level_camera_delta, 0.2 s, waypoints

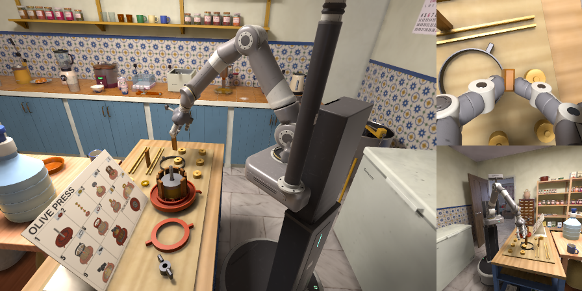R -230 574 1134, -36 91 20, 31 -8 95, 6, tips 0 -16 175, 30 105 172, 0 13 178, -30 98 175. Base. Camera 758, 1 49 87, 100 -3 0

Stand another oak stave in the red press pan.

R521493482498473500494t500515494i500503498m500478489r500497502 B500500500
